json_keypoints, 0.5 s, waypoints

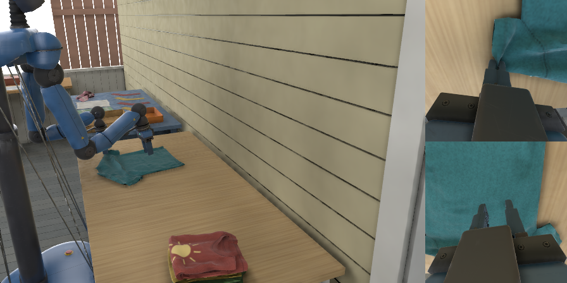R 505 -139 81, 15 0 -99, 1 -100 0, 32. L 363 146 26, 6 -3 -100, -45 -89 0, 4. Base. Camera -173 -1856 753, 50 80 -33, 84 -53 -3
{"right": {"points": [487.5, -139.3, 200.1, 504.7, -112.7, 81.4, 505.4, -165.0, 81.4]}, "left": {"points": [355.6, 150.2, 145.5, 357.4, 135.7, 25.8, 368.1, 157.1, 25.8]}, "base": [0.0, 0.0, 0.000]}

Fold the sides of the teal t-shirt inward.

{"right": {"points": [487.4, -139.5, 200.2, 504.6, -112.9, 81.5, 505.4, -165.1, 81.4]}, "left": {"points": [362.5, 133.5, 145.5, 364.1, 120.3, 25.8, 374.6, 139.1, 25.8]}, "base": [0.0, 0.0, 0.048]}
